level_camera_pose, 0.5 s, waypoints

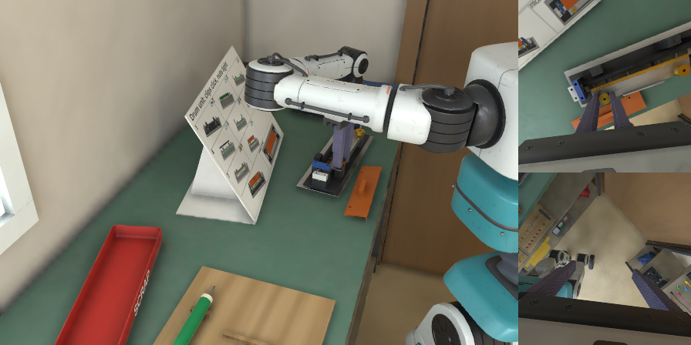R 789 461 1175, 0 100 0, 96 0 28, 128. L 212 715 1138, 0 100 0, 61 0 79, 24. Base. Camera 782, 0 55 83, 100 -1 0
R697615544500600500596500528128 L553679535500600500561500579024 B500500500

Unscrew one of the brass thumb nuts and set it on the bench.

L553679535500600500460500592000
